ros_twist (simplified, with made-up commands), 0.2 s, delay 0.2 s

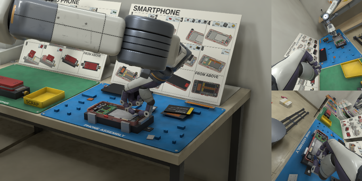R 450 -426 35, -2 1 -100, 29 96 0, 6, tips 17 31 106, 18 60 108, 7 44 65, -10 42 58, -22 42 52. L 664 -38 227, -5 -20 -98, -3 98 -20, 0, tips 14 -39 123, 22 -48 125, 4 -49 124, -12 -51 122, -28 -53 110. Base. Camera -652 -806 561, 88 31 -36, 32 -95 -1

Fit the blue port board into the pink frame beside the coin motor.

right_twist: {linear: {x: -0.001, y: 0.000, z: 0.007}, angular: {x: 0.00, y: 0.00, z: 0.00}}
right_gripper: {position: 0.012}
right_thumb: {thumb_x: 0.000, thumb_y: 0.000, thumb_z: 0.000}
right_index: {index_x: 0.000, index_y: 0.000, index_z: 0.000}
right_middle: {middle_x: 0.000, middle_y: 0.000, middle_z: 0.022}
right_ring: {ring_x: 0.000, ring_y: -0.005, ring_z: 0.010}
right_little: {little_x: 0.000, little_y: -0.005, little_z: 0.011}
left_twist: {linear: {x: 0.000, y: 0.000, z: 0.000}, angular: {x: 0.00, y: 0.00, z: 0.00}}
left_gripper: {position: 0.000}
left_thumb: {thumb_x: 0.000, thumb_y: 0.000, thumb_z: 0.000}
left_index: {index_x: 0.000, index_y: 0.000, index_z: 0.000}
left_middle: {middle_x: 0.000, middle_y: 0.000, middle_z: 0.000}
left_ring: {ring_x: 0.000, ring_y: 0.000, ring_z: 0.000}
left_little: {little_x: 0.000, little_y: 0.000, little_z: 0.000}
cmd_vel: {linear: {x: 0.000, y: 0.000}, angular: {z: 0.00}}
